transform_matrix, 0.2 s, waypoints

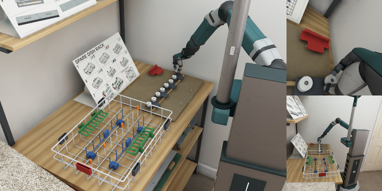R 498 483 61, 0 0 -100, 69 72 0, 11, tips 15 29 124, 15 64 125, 6 45 63. Base. Camera -1062 164 998, 77 27 -58, 33 -94 0
matrix: -0.723 0.691 -0.002 0.498 0.691 0.723 0.001 0.483 0.002 -0.001 -1.000 0.061; gripper: 0.011; thumb: 0.015 0.029 0.124; index: 0.015 0.064 0.125; middle: 0.006 0.045 0.063
base: 0.000 0.000 0.000

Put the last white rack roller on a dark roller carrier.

matrix: -0.722 0.692 0.001 0.498 0.692 0.722 0.000 0.482 -0.001 0.000 -1.000 0.061; gripper: 0.000; thumb: 0.015 0.034 0.123; index: 0.015 0.058 0.124; middle: 0.006 0.045 0.064
